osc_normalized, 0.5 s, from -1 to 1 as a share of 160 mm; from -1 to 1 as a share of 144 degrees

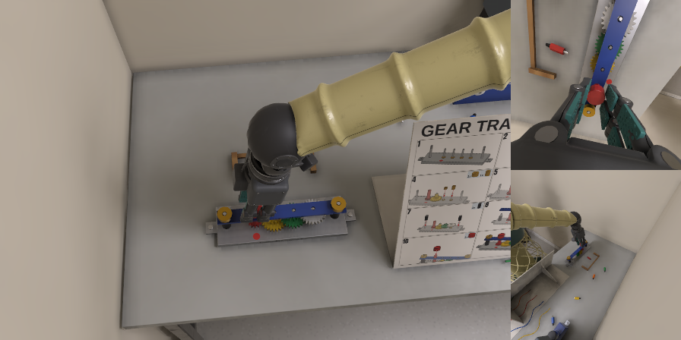R 692 142 96, 5 15 -99, -97 25 -1, 27. Camera 392 237 829, 44 -14 -89, -34 -94 -2

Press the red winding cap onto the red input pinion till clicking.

[0.001, -0.007, -0.072, 0.000, 0.000, 0.000, 0.72]
